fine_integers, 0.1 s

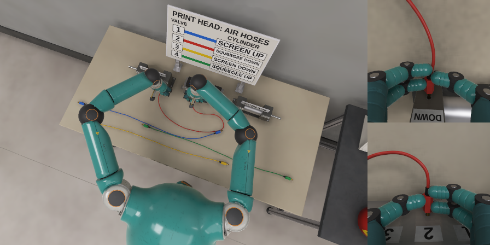R 596 5 38, 1 4 -100, 11 99 4, 4, tips 0 -13 130, 12 7 131, -12 9 131. L 614 181 35, 12 -8 -99, 22 97 -5, 1, tips 0 12 131, 12 -4 130, -12 -10 132. Base. Camera 171 -22 1238, 24 5 -97, 18 -98 -1
59591,477,3795,1807,31272,605,388,0,-1252,13029,1151,748,13094,-1152,943,13138,61427,18128,3549,3291,29977,-939,133,0,1151,13130,1152,-383,13027,-1151,-1001,13214,0,0,0

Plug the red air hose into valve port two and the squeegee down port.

59688,482,3762,1793,31275,600,0,0,656,11609,1151,-729,12088,-1152,-739,12105,61575,18158,3653,3293,29979,-938,0,0,-839,11533,1151,902,12047,-1152,904,12015,7,-2,0
